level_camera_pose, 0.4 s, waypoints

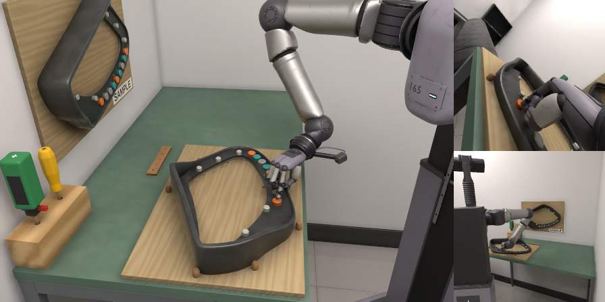R 112 541 751, -30 87 -38, -67 -48 -57, 0, tips 18 37 68, 14 41 105, 5 37 62, -8 34 56. Base. Camera 583, -1 49 87, 100 1 0
R528635438470587462433452443000t500500500i500500500m500500500r500500500 B500500500

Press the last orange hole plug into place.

R528632437471587461433452443000t500500499i500499500m500499500r500499500
